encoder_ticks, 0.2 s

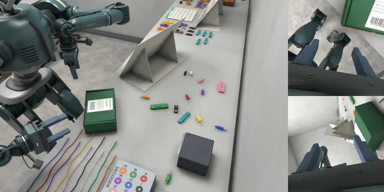R joints 59 91 -90 119 13 38 146, 389 -231 968, 43 90 -9, -10 -5 -99, 70. L joints 93 21 -80 134 99 -96 143, 245 43 975, 2 1 -100, 49 -87 0, 70. Torso joints 355. Base. Camera 835 -577 1558, -28 68 -68, 93 38 0
2724,3085,1028,3401,2201,2482,3711,70,3109,2287,1134,3577,3176,952,3677,70,355,0,0,2048

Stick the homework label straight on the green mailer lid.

done
